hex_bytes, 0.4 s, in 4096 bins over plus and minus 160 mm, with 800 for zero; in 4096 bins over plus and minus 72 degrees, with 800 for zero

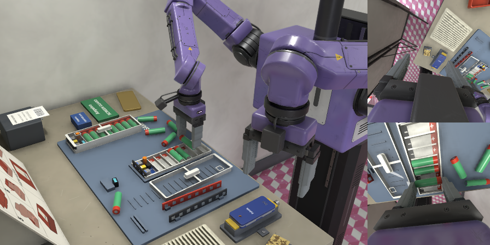R 18 639 999, 0 100 0, -58 0 82, 65. L 164 438 558, 0 100 0, -80 0 60, 94. Base. Camera 1505, 0 51 86, 100 0 0

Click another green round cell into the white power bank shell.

8007FE8518008008006AD800800800800800800000800800800
